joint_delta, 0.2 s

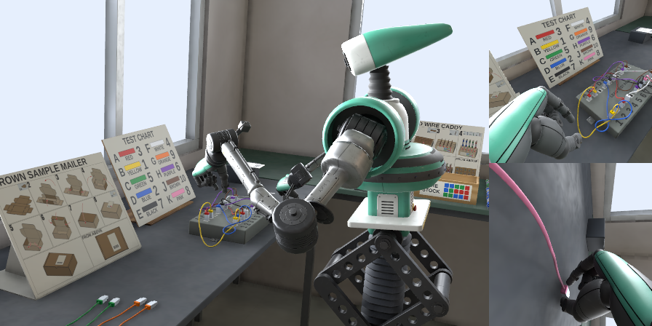R joints 70 79 -105 109 9 -77 68, 404 -522 12, -17 -69 -71, 95 -30 6, 9, tips 13 30 124, 15 65 125, 6 43 74, -10 40 66, -21 39 60. L joints 25 50 -14 124 74 -72 27, 437 135 200, -18 -45 -87, -93 38 -1, 9, tips 15 -30 124, 15 -64 125, 6 -44 74, -10 -40 66, -21 -39 59. Torso joints 260. Base. Camera -196 1688 635, 33 -92 -21, -93 -35 6

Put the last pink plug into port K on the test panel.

R492495502491498506504501t503500500i500500500m500500500r500501500l500500500 L503498496498497499501499t500500500i500500500m500500500r499500500l500500500 B500500500
